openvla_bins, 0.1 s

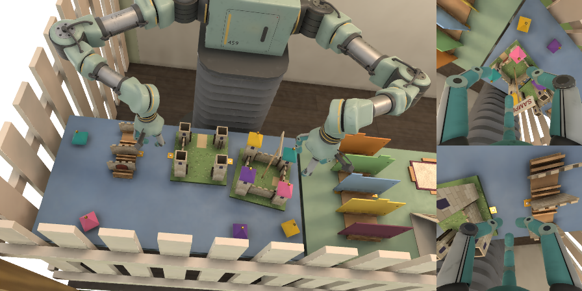R -226 -22 1141, -6 47 88, -72 -63 28, 27, tips 0 -22 147, 19 10 147, -19 11 147. L 268 45 976, -11 48 87, -42 77 -47, 68, tips 0 42 147, 36 -21 147, -36 -21 147. Base. Camera 1129, 11 -48 -87

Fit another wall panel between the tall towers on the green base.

118 127 127 126 137 148 49 128 128 128 128 128 128 128 128 128 128 128 128 128 128 128 124 128 128 128 128 128 128 128 128 128 128 128 128
